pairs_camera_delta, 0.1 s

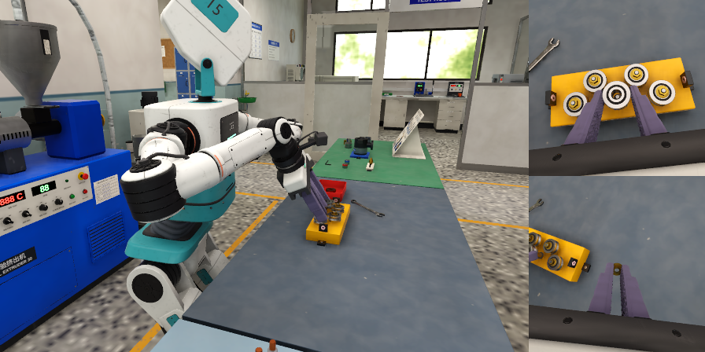R 142 95 877, 47 73 49, -8 59 -80, 12. L 201 86 1174, 54 84 4, -34 26 -90, 43. Base. Camera 497, 0 -96 -28

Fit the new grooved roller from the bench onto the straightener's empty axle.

R: position x=+0 y=+0 z=+0 grip=-12 | L: position x=-1 y=+8 z=+3 grip=-10 | base forward=+0 left=+0 turn_left=+0.0
